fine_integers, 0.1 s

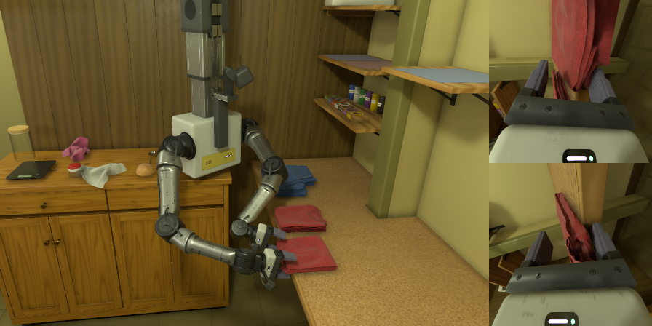R 694 -160 26, 53 81 -24, -13 -21 -97, 68. L 575 -79 25, 75 62 -25, -22 -13 -97, 68. Base. Camera 1365 -1020 891, -67 63 -39, 68 74 2
69448,-16003,2628,-17610,5196,-4084,6841,57488,-7900,2541,-16711,8264,-5932,6843,0,0,0

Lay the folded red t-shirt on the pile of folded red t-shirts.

69314,-16290,3027,-17598,5191,-4077,6241,57367,-8089,2941,-16710,8249,-5916,6243,2,2,0
